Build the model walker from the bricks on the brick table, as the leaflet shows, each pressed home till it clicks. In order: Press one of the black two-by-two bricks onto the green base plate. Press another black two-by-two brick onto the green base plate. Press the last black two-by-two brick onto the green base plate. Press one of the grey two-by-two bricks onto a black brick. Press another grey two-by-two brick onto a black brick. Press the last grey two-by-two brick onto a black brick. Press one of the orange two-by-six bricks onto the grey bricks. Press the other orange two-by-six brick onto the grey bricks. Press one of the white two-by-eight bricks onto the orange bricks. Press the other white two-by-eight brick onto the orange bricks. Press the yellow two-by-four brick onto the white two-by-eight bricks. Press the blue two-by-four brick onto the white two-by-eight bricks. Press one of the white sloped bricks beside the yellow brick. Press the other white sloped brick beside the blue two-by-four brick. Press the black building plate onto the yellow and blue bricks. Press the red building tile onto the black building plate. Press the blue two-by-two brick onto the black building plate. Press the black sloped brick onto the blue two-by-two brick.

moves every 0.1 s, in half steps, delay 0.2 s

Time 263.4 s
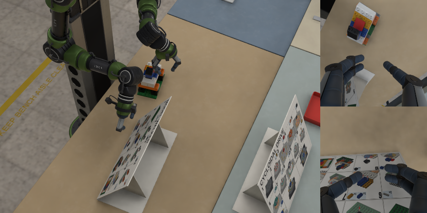C555 R479841471500600500535500593044t500469629i512530630m488530630e411792531 L522827531503600499599498514043t500531645i512471646m488470647e499796612

L536482474487482495500
L522490486
hold
hold
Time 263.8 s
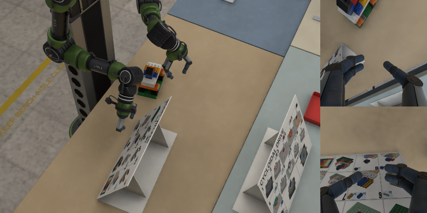C555 R479841471500600500535500593044t500469629i512530630m488530630e411792531 L533823523507599487595497531043t500531645i512471646m488470647e500796606

hold
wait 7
L499498502498500499500
hold
hold
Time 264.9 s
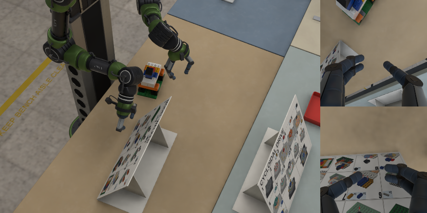C555 R479841471500600500535500593044t500469629i512530630m488530630e411792531 L534822522508599486594497533043t500531645i512471646m488470647e500796605

hold
hold
hold
hold
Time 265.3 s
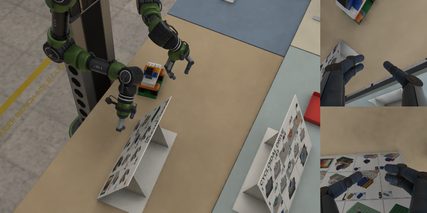C555 R479841471500600500535500593044t500469629i512530630m488530630e411792531 L534822522508599485594497533043t500531645i512471646m488470647e500796605

done
